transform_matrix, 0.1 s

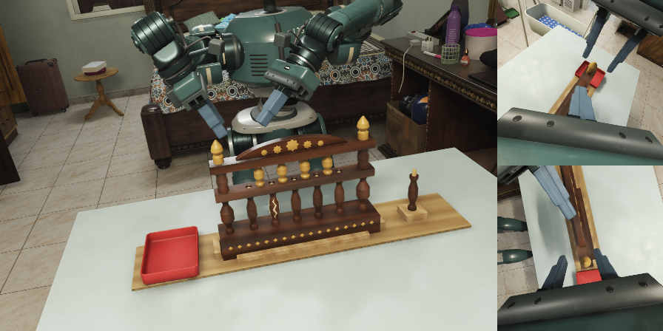R 612 -223 300, 0 43 -90, 100 0 0, 50. L 608 -133 297, 27 -70 -66, -93 -37 1, 0. Base. Camera 1441 -247 623, -89 8 -45, 14 98 -11
right matrix: -0.002 1.000 0.001 0.612 0.904 0.002 0.428 -0.223 0.428 0.001 -0.904 0.300; gripper: 0.050
left matrix: 0.247 -0.931 0.270 0.608 -0.617 -0.366 -0.696 -0.133 0.747 0.006 -0.665 0.297; gripper: 0.000
base: 0.000 0.000 0.000

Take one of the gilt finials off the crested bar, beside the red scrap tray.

right matrix: -0.002 1.000 0.000 0.613 0.904 0.001 0.428 -0.225 0.428 0.001 -0.904 0.288; gripper: 0.039
left matrix: 0.247 -0.931 0.269 0.612 -0.618 -0.365 -0.696 -0.134 0.747 0.005 -0.665 0.281
